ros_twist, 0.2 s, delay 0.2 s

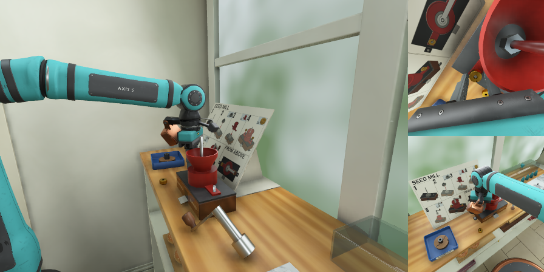R 545 38 83, 1 0 -100, -64 -77 -1, 35. Camera 328 -615 334, 36 91 -22, 93 -38 -3

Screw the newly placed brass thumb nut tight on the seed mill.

twist: {linear: {x: -0.003, y: -0.001, z: 0.000}, angular: {x: 0.00, y: 0.04, z: -1.22}}
gripper: {position: 0.015}
